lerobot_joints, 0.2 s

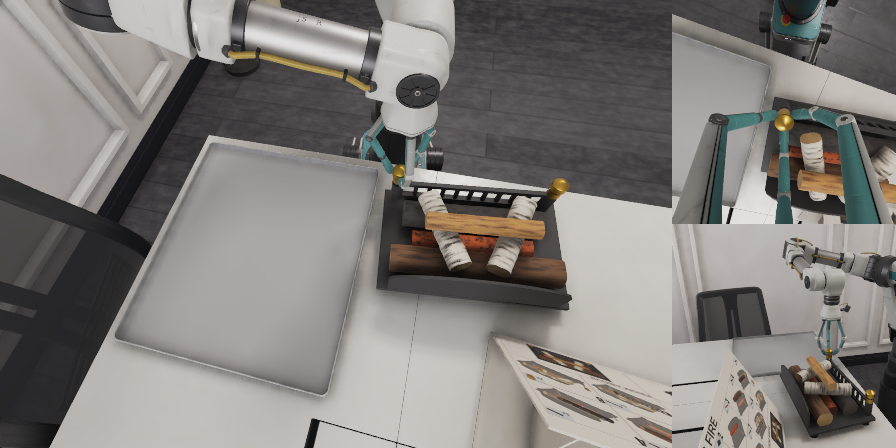R joints 113 29 -107 119 -82 76 -162, 381 -17 114, 0 0 -100, 36 93 0, 24, tips 0 -18 198, 16 9 198, -16 9 199. Torso joints 263. Base. Camera 792 -65 694, -45 -10 -89, -9 99 -7
{"j1.pos": 112.9, "j2.pos": 29.1, "j3.pos": -106.8, "j4.pos": 119.3, "j5.pos": -81.7, "j6.pos": 75.6, "j7.pos": -161.9, "grip.pos": 13, "thumb_x.pos": 0.0, "thumb_y.pos": -17.8, "thumb_z.pos": 198.4, "index_x.pos": 16.2, "index_y.pos": 9.3, "index_z.pos": 198.4, "middle_x.pos": -15.5, "middle_y.pos": 9.2, "middle_z.pos": 198.7, "t1.pos": 263.0, "forward.pos": 0.0, "left.pos": 0.0, "turn_left.pos": 0.0}

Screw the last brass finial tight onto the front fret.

{"j1.pos": 113.0, "j2.pos": 29.0, "j3.pos": -106.7, "j4.pos": 119.3, "j5.pos": -81.6, "j6.pos": 75.7, "j7.pos": -161.9, "grip.pos": 5, "thumb_x.pos": 0.0, "thumb_y.pos": -7.8, "thumb_z.pos": 195.4, "index_x.pos": 1.2, "index_y.pos": 1.3, "index_z.pos": 193.4, "middle_x.pos": -1.5, "middle_y.pos": 0.2, "middle_z.pos": 193.7, "t1.pos": 263.0, "forward.pos": 0.1, "left.pos": 0.0, "turn_left.pos": 0.0}
